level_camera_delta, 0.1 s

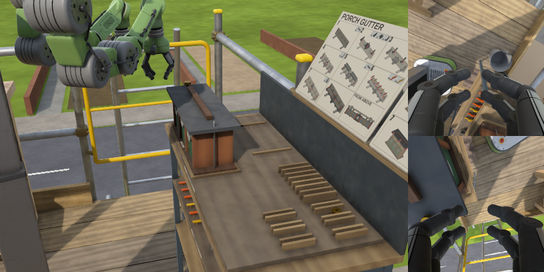R -178 448 1493, 1 99 14, -100 0 3, 34, tips 19 -25 147, 18 25 146, -18 25 146, -18 -25 146. L -345 497 1709, 0 100 0, 79 0 61, 15, tips 18 15 146, 18 -15 146, -18 -16 146, -18 15 147. Base. Camera 685, -1 43 90, 100 2 0

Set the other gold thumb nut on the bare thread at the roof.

R500500501500500500500t500500500i500500500m500500500r500500500 L500500501t500500500i500500500m500500500r500500500 B477448561
